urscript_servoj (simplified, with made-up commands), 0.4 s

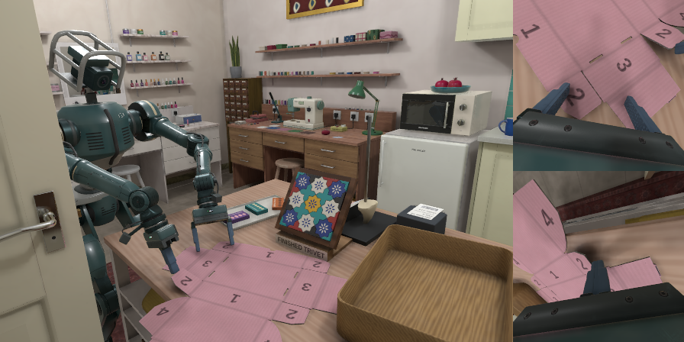R joints 89 15 -120 44 -77 47 -52, 693 -180 37, 38 5 -92, -92 15 -37, 0. L joints 73 8 -90 49 71 -45 13, 668 2 19, 46 -30 -83, -55 -84 0, 100. Torso joints 354. Base. Camera 1399 -668 557, -60 74 -29, 78 62 -4
right: servoj([1.5454, 0.2657, -2.0967, 0.7745, -1.3497, 0.8189, -0.9061])
right: rq_move(255)
left: servoj([1.2724, 0.1329, -1.5652, 0.8596, 1.2365, -0.7799, 0.2339])
left: rq_move(23)
set_torso([0.354])
set_base([0.000, 0.000, 0.0000])

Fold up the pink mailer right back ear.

right: servoj([1.4837, 0.2208, -2.0757, 0.6645, -1.3375, 0.7918, -0.9620])
right: rq_move(254)
left: servoj([1.2624, 0.1268, -1.5657, 0.8442, 1.2524, -0.7899, 0.2144])
set_base([0.000, 0.000, 0.0006])
